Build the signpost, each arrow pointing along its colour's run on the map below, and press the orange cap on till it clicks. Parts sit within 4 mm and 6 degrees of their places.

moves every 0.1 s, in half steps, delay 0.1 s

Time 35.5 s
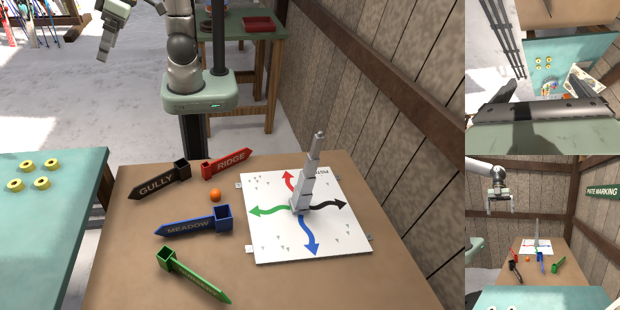C543 R423568417453586482517490402110e454508517

hold
B500505500
B500516500
B500531500
B500544500
B500553500
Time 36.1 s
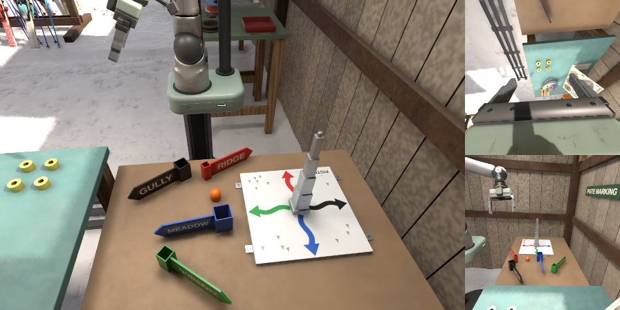C543 R432568418453586482517490402110e461508518

B500556500
B500553500
B500546500
B500535500
B500520500
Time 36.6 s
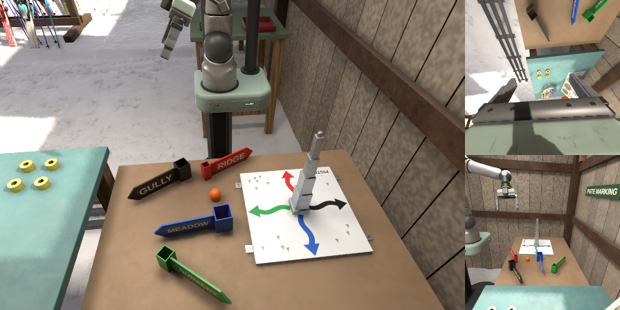C543 R460568421452586482517490402110e489508521

hold
hold
hold
hold
hold
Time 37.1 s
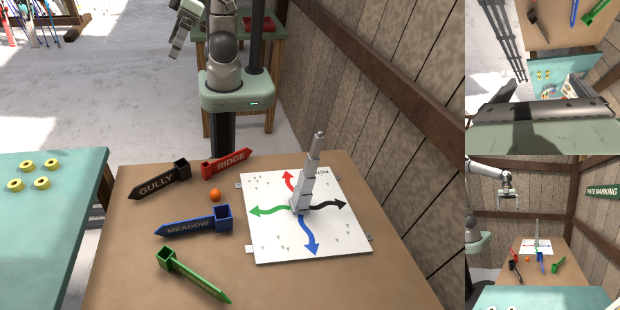C543 R463568421453586482517490402110e494508521

R504518492500504496467
R513540485502512492500
R522566475503522484500
R528586468504530474500
R532602462502538466500
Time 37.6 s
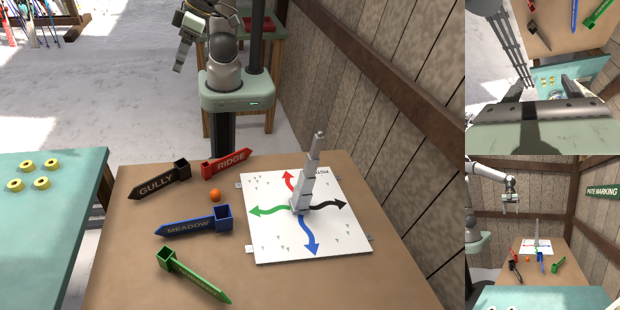C543 R467579417459591489504490401077e493508514

R537608458498546462500
R539608456494552460500
R539608454491554457500
R539608450485554457500
R537606450480554459500
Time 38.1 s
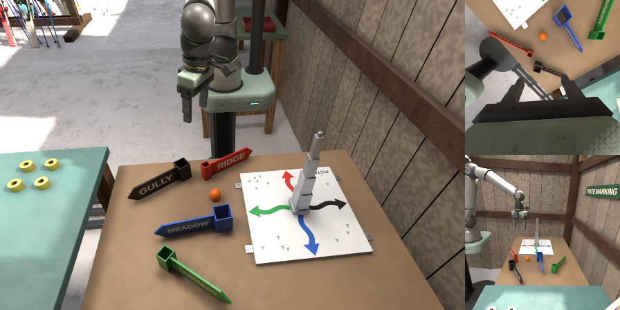C543 R477609405493600497456494411077e490511490

R537604448476554462500
R537602446472554464500
R535600444466554468500
R529598444464552472500
R525594447467546478500
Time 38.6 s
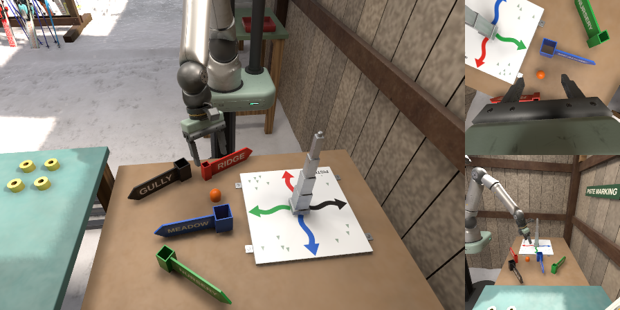C543 R487638390518593468416498446077e483518474

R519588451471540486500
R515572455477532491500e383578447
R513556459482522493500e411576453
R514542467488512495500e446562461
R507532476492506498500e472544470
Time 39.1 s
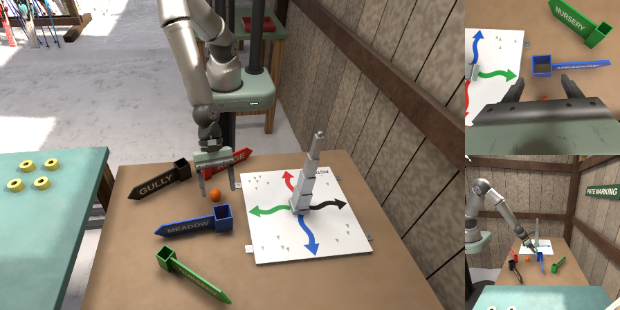C543 R492659378515582444403500475077e458536458

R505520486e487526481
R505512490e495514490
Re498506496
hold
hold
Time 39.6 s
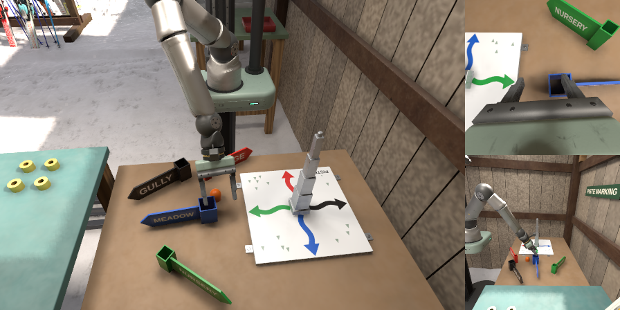C543 R493663374514580442403500477077e455543453

hold
hold
R485492517
R470484534500502500500
R455480545500504500500
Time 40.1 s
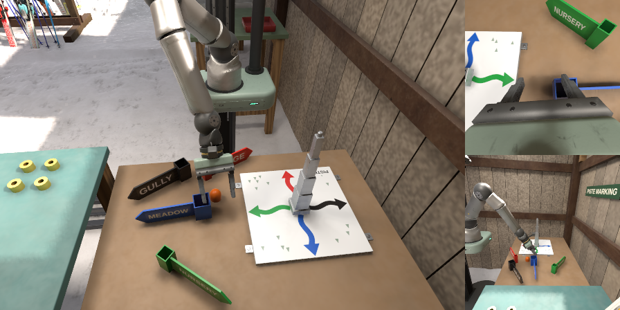C543 R490662377514580442403500477077e454542455

R451484547500504500500
R460502532
R476518507500502500500
R490520493
R498512496
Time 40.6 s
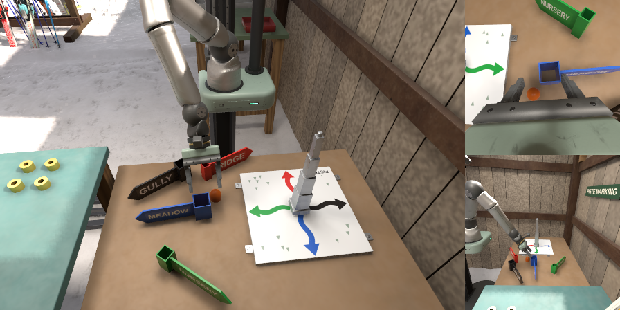C543 R481662384512580442402500479077e445540463

R500506498
R500502498
hold
hold
R499500486500510500500e511500491
R498498470500524500500e529498478
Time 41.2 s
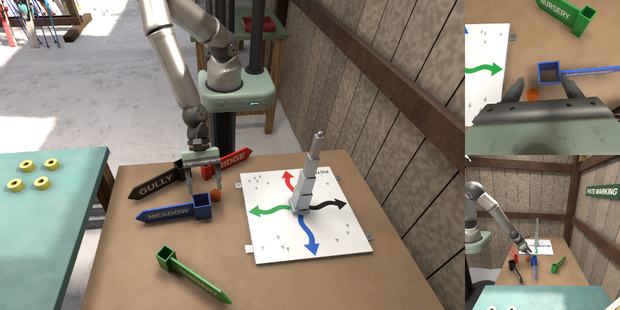C543 R481663384512580442402500480077e445542462

R497498452500540500500e556496461
R496496440500552500500e581496451
R498494436500562502500e591500447
R499492444500570502500e589508451
R504490462500572500500e577512459
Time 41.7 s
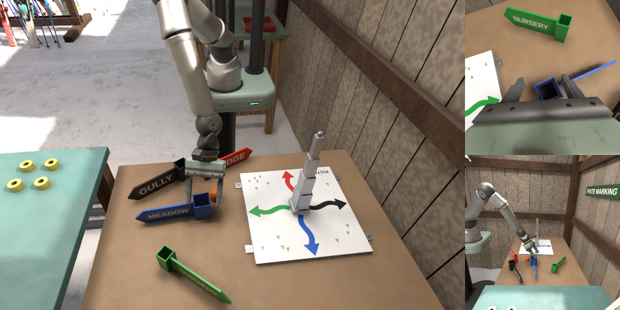C543 R480662370488580441402500520077e461542451

R509488481500572500500e560516466
R516488503500570500500
R523488523500570500500
R525484546500568500500
R525488558502562500500
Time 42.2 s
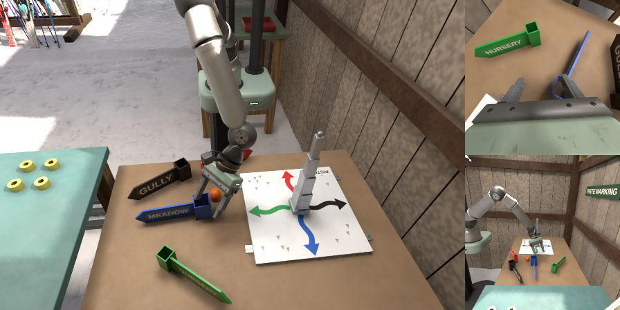C543 R483659367454580462437501578077e478545442

R515498553502554502500
R503514542500542502500
R490522525500526500500
R485524511500514500500
R488520501
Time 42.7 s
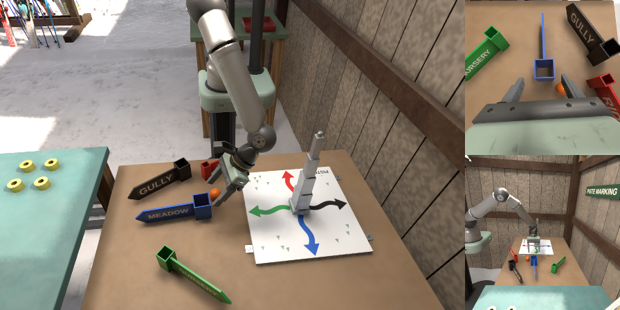C543 R486660380442580486477500597077e484548439

R494512498
R496506500
hold
hold
hold
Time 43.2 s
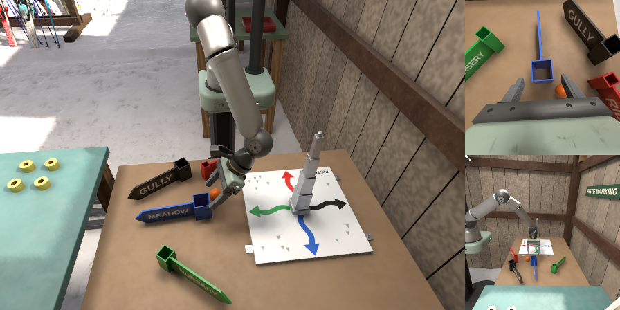C543 R484663380442580487479500598077e484550438

R496518498
R492536498
R488548497
R488548497
R490540497
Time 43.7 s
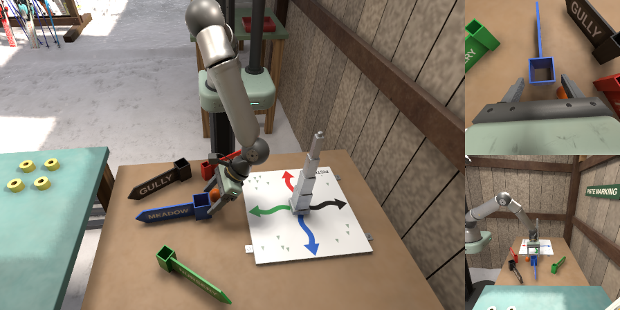C543 R482671379442580488479500598077e483554435

R492528500
R494516500
R498510498
R498504498
hold
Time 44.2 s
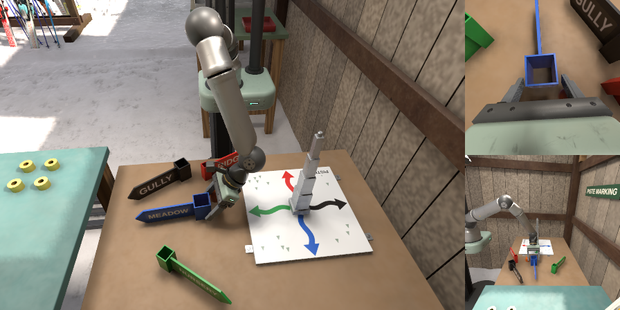C543 R481677379442580488479500598077e483559433

R500500500
hold
R500500500500500500460
R500500500500500500460
R500500500500500500460
R500500500500500500490
